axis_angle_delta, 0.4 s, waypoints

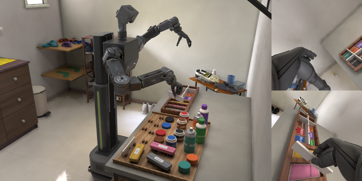R 499 -123 108, 2 4 -100, 52 85 5, 2, tips 13 33 105, 20 47 105, 5 47 105, -8 36 47, -18 35 43. L 429 331 345, 0 0 -100, -100 0 0, 81, tips 13 10 103, 18 -89 104, 3 -90 105, -11 -90 102, -24 -88 86. Base. Camera 841 -1594 734, -37 85 -37, 92 39 0

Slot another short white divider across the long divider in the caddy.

right position: 1.7 17.9 1.0; rotation: 0.01 0.00 1.00 29.2; gripper: 0.0; thumb: 0.2 1.5 -0.6; index: -0.2 -0.8 -0.3; middle: -0.1 -0.6 -0.3; ring: 0.0 -0.1 0.0; little: 0.0 0.0 0.0
left position: 0.0 0.1 0.0; rotation: -0.93 0.37 -0.09 0.1
base: 0.0 0.0 0.0
